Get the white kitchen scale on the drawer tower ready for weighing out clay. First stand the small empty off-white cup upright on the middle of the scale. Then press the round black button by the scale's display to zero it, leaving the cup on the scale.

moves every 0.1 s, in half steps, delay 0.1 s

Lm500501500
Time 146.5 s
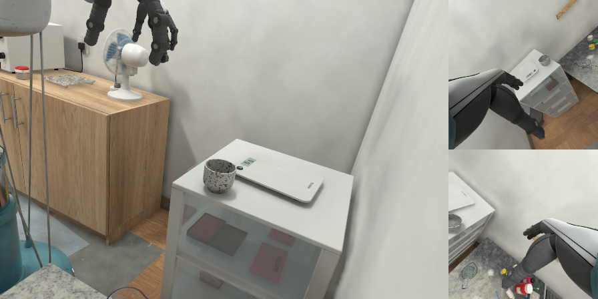C523 R469514359500600500590500457096t515488623i521606624m504606625e381486344 L454524477500600500410500543096t515512623i521394624m504394625e386492542

L507504491t500497501i500502501
L519508476500502500500t500488503i500508502m500504500
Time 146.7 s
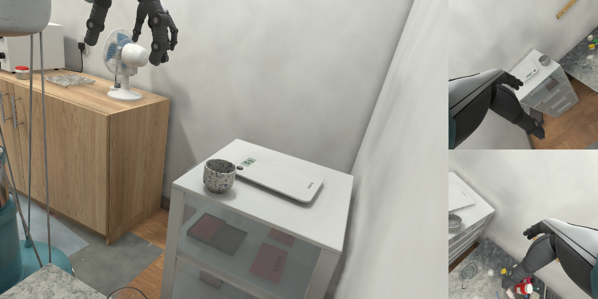C523 R469514359500600500590500457096t515488623i521606624m504606625e381486344 L454524477500600500410500543096t515512623i521395624m504394625e387493541

L537516457t500495501i500503501m500502500
L551524440500502500500t500501500i500499500
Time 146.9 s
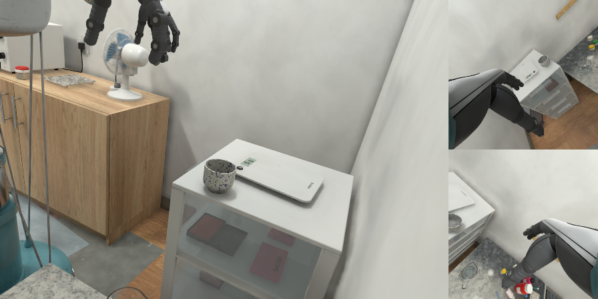C523 R469514359500600500590500457096t515488623i521606624m504606625e381486344 L456525474500600500410500544093t515506625i521399626m504396625e389494540

L560528426500504500500
L565528422
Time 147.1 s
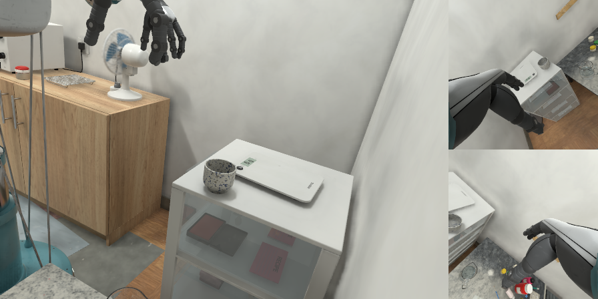C523 R469514359500600500590500457096t515488623i521606624m504606625e381486344 L464529465500600500411499545096t515508624i521397625m504397625e400499532

L565528422498504498500
L565530420498506498500
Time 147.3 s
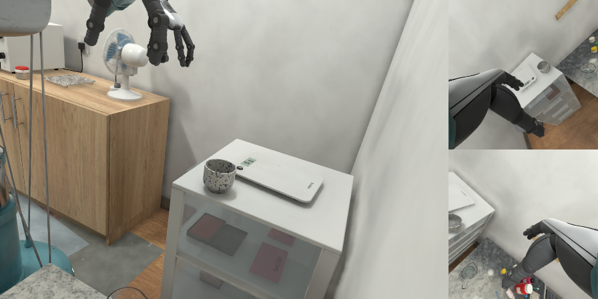C523 R469514359500600500590500457096t515488623i521606624m504606625e381486344 L469531458500600500411499546096t515509624i521397625m504397625e404501528

L565530420
L565530420500504500500
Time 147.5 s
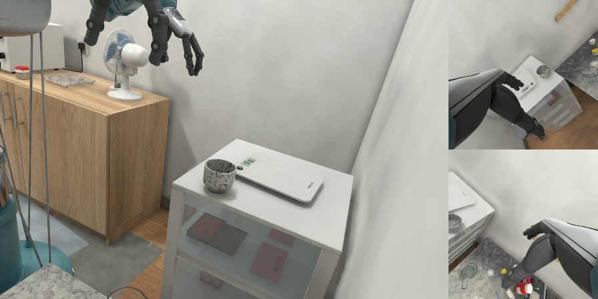C523 R469514359500600500590500457096t515488623i521606624m504606625e381486344 L478535448500600500412500548096t515510624i521397625m504397625e413504515

L565530420500504500500
L565532422498504498500
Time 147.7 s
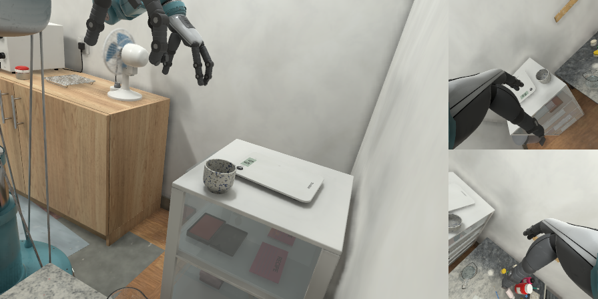C523 R469514359500600500590500457096t515488623i521606624m504606625e381486344 L485538439499600501413499549096t515510624i521397625m504397625e419505505

L563536422498504498500
L563540424498504498500
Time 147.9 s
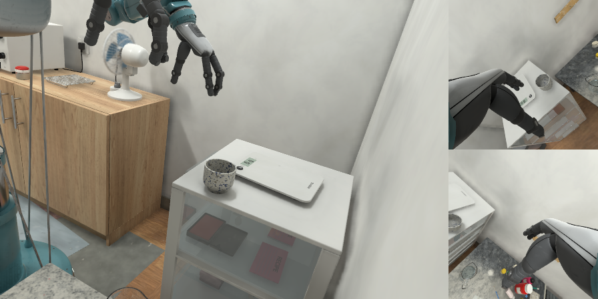C523 R469514359500600500590500457096t515488623i521606624m504606625e381486344 L492542431500600501414499551096t515510624i521397625m504397625e423504496

L562546426498504498500
L560552426498504500500
